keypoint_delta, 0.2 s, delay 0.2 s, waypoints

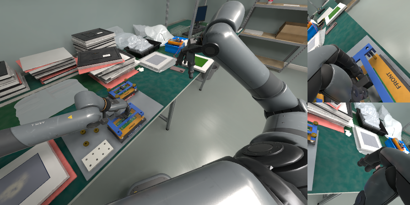R 147 263 441, 0 100 0, -29 0 96, 96, tips 17 -13 122, 29 106 123, 6 107 125, -18 107 121. L -165 480 325, 0 100 4, -69 3 -72, 10, tips 17 -32 123, 25 -59 124, 6 -58 125, -13 -40 59. Base. Camera 597, 0 75 66, 100 0 0

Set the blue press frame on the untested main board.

R500501500 L500512500506499509492500494t502477491i499511496m500512495r500500501 B500500500
